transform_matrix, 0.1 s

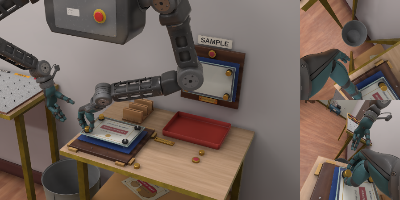R 37 103 73, 0 0 -100, 35 94 0, 28, tips 16 24 124, 23 67 125, 6 68 124, -10 40 65. L 89 241 94, 0 -87 -50, 0 -50 87, 96, tips 15 12 123, 24 -106 124, 6 -106 125, -10 -41 66. Base. Camera -1231 -764 1025, 80 36 -47, 42 -91 1
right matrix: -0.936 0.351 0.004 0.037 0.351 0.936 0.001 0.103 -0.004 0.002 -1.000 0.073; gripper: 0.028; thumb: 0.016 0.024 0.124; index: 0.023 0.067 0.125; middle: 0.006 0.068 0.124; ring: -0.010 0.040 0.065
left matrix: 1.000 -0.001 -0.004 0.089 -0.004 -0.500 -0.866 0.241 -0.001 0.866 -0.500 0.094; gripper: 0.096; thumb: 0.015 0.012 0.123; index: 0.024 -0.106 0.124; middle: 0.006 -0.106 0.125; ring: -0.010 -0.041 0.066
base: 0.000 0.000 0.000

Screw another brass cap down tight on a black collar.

right matrix: -0.938 0.345 0.002 0.034 0.345 0.938 0.004 0.101 0.000 0.004 -1.000 0.073; gripper: 0.024; thumb: 0.016 0.032 0.123; index: 0.023 0.064 0.125; middle: 0.006 0.065 0.124; ring: -0.010 0.040 0.066
left matrix: 1.000 -0.001 -0.005 0.089 -0.004 -0.500 -0.866 0.241 -0.002 0.866 -0.500 0.094; index: 0.024 -0.106 0.125; ring: -0.010 -0.040 0.065
